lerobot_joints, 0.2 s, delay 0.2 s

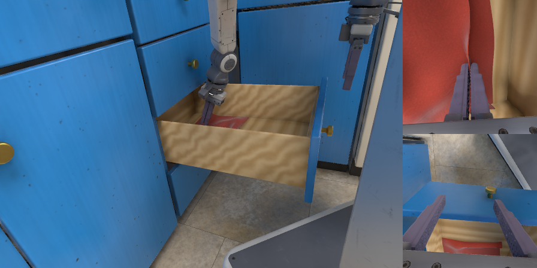R joints 0 79 139 -4 -42 -42, 472 -175 512, 6 5 -100, -70 71 -1, 78. L joints -15 110 50 -68 21 34, 762 143 350, 27 27 -92, 65 66 38, 2. Torso joints 580. Camera -11 373 742, 85 -23 -48, -33 -94 -12
{"right_j1.pos": 0.3, "right_j2.pos": 79.5, "right_j3.pos": 138.8, "right_j4.pos": -3.9, "right_j5.pos": -41.9, "right_j6.pos": -41.9, "right_grip.pos": 97, "left_j1.pos": -14.6, "left_j2.pos": 109.5, "left_j3.pos": 50.5, "left_j4.pos": -67.9, "left_j5.pos": 21.0, "left_j6.pos": 34.4, "left_grip.pos": 3, "t1.pos": 580.1}

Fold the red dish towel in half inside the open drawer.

{"right_j1.pos": 0.3, "right_j2.pos": 79.5, "right_j3.pos": 138.8, "right_j4.pos": -3.9, "right_j5.pos": -41.9, "right_j6.pos": -41.9, "right_grip.pos": 97, "left_j1.pos": -16.3, "left_j2.pos": 109.3, "left_j3.pos": 51.6, "left_j4.pos": -77.5, "left_j5.pos": 24.3, "left_j6.pos": 45.1, "left_grip.pos": 0, "t1.pos": 580.1}
